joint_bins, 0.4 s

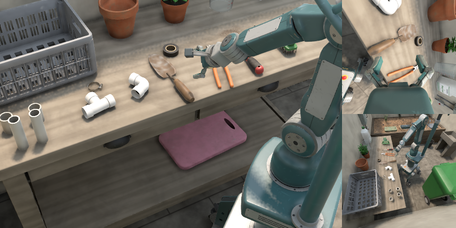R joints 16 -9 142 63 1 59, 420 -113 297, 70 -19 -69, 42 -67 61, 70. Base. Camera 6 901 1181, 31 -63 -71, -89 -45 1

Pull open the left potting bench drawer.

81 149 131 122 68 158 254 128 128 128
